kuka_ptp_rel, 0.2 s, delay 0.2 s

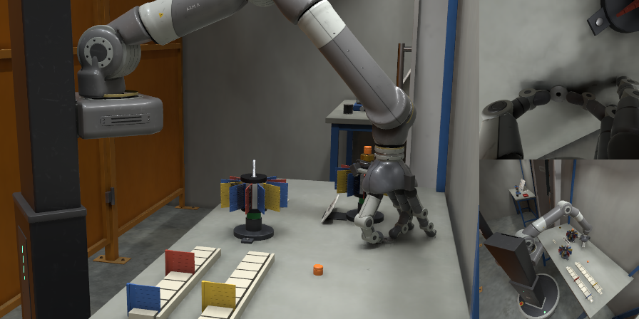R joints 39 60 -9 79 2 48 -74, 516 -455 868, 2 1 -100, 99 12 2, 26, tips 0 -27 158, 30 109 169, 0 22 160, -30 110 169. Torso joints 871. Base. Camera -359 -1433 1296, 46 87 -20, 88 -47 0

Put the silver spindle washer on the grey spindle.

PTP_REL {A1 -0.12, A2 -1.15, A3 -0.15, A4 0.51, A5 -0.35, A6 0.76, A7 -0.16}
GRIP(10.9)
